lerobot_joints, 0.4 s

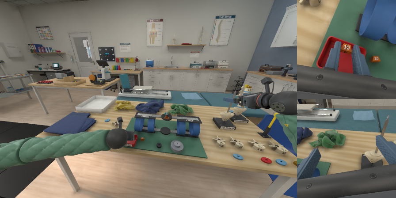R joints -11 51 55 138 -127 76 11, 523 -647 315, 93 -20 -29, -16 -97 17, 110. L joints 77 35 -88 133 -153 84 82, 655 -29 76, 75 -24 -62, -30 -95 0, 23. Torso joints 524. Base. Camera 148 -28 538, 88 -24 -41, -26 -97 0
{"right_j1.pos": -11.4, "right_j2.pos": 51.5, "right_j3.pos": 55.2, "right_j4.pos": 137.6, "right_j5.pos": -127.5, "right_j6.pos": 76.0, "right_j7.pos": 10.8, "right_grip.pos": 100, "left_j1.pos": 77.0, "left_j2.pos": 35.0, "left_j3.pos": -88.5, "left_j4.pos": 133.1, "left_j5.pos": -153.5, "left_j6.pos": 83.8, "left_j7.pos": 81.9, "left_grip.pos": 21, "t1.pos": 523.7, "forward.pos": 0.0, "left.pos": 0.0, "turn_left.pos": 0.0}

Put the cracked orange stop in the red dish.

{"right_j1.pos": -11.4, "right_j2.pos": 51.6, "right_j3.pos": 55.1, "right_j4.pos": 137.6, "right_j5.pos": -127.5, "right_j6.pos": 76.0, "right_j7.pos": 10.9, "right_grip.pos": 100, "left_j1.pos": 76.5, "left_j2.pos": 35.0, "left_j3.pos": -88.8, "left_j4.pos": 132.9, "left_j5.pos": -154.2, "left_j6.pos": 83.6, "left_j7.pos": 82.0, "left_grip.pos": 16, "t1.pos": 523.5, "forward.pos": 0.0, "left.pos": 0.0, "turn_left.pos": 0.0}
